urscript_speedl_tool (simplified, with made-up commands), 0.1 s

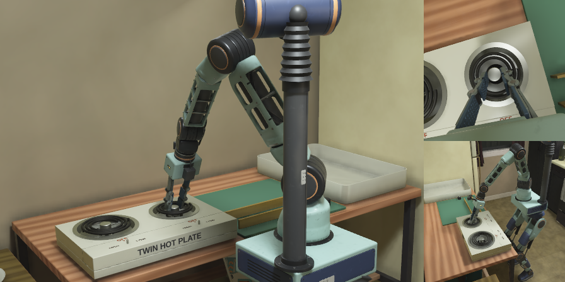R -134 644 1805, -22 92 32, 83 0 55, 32. Base. Camera 741, -1 24 97, 100 3 0

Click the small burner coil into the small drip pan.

speedl(in_tool([0.018, 0.000, -0.047, 0.00, 0.00, 0.00]), a=5)
rq_move(220)
set_base([0.000, 0.000, 0.00])
